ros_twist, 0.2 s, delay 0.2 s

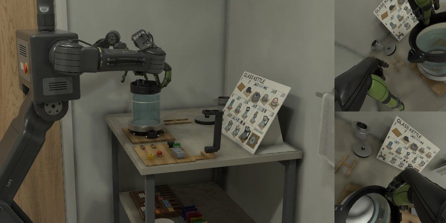R 527 73 226, -7 10 -99, 91 -40 -10, 0, tips 15 41 124, 18 54 125, 4 53 125, -12 46 121, -27 50 109. L 497 280 215, -2 2 -100, -94 35 2, 72, tips 16 12 123, 15 -105 124, 6 -44 74, -10 -40 66, -21 -39 59. Base. Camera -412 -1797 623, 45 86 -24, 89 -46 0

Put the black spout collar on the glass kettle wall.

right_twist: {linear: {x: 0.001, y: 0.003, z: -0.013}, angular: {x: -0.03, y: 0.01, z: -0.10}}
right_gripper: {position: 0.000}
right_thumb: {thumb_x: 0.000, thumb_y: 0.000, thumb_z: 0.000}
right_index: {index_x: 0.000, index_y: 0.000, index_z: 0.000}
right_middle: {middle_x: 0.000, middle_y: 0.000, middle_z: 0.000}
right_ring: {ring_x: 0.000, ring_y: -0.005, ring_z: -0.005}
right_little: {little_x: 0.000, little_y: 0.000, little_z: 0.000}
left_twist: {linear: {x: 0.000, y: 0.000, z: 0.000}, angular: {x: 0.00, y: 0.00, z: 0.00}}
left_gripper: {position: 0.071}
left_thumb: {thumb_x: 0.000, thumb_y: 0.000, thumb_z: 0.000}
left_index: {index_x: 0.000, index_y: 0.000, index_z: 0.000}
left_middle: {middle_x: 0.000, middle_y: 0.000, middle_z: 0.000}
left_ring: {ring_x: 0.000, ring_y: 0.000, ring_z: 0.000}
left_little: {little_x: 0.000, little_y: 0.000, little_z: 0.000}
cmd_vel: {linear: {x: 0.000, y: 0.000}, angular: {z: 0.00}}
